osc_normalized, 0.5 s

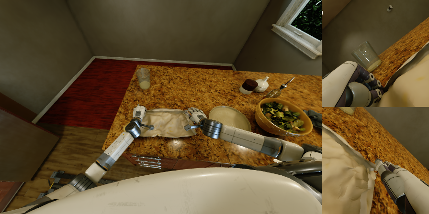R 417 -266 979, 10 -1 -100, 99 -11 10, 30, tips 55 104 74, 27 144 97, 4 153 102, -18 145 98, -40 123 85. L 595 39 935, 57 -14 -81, -78 20 -59, 0, tips 20 -46 124, 24 -55 127, 6 -41 122, -10 -43 56, -22 -42 51. Base. Head -9 53. Camera 122 -12 1598, 59 -9 -80, -16 -99 0

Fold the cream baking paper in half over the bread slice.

[0.303, 0.041, -0.138, -0.015, -0.164, 0.002, 0.38, 0.000, 0.000, 0.000, 0.000, 0.000, 0.000, 0.000, 0.000, 0.000, 0.000, 0.000, 0.000, 0.000, 0.000, 0.000, 0.000, 0.000, 0.000, 0.000, 0.000, 0.000, 1.00, 0.000, 0.000, 0.000, 0.000, 0.000, 0.000, 0.000, 0.000, 0.000, 0.000, 0.000, 0.000, 0.000, 0.000, 0.000, 0.000, 0.000, 0.000, 0.000, 0.000]
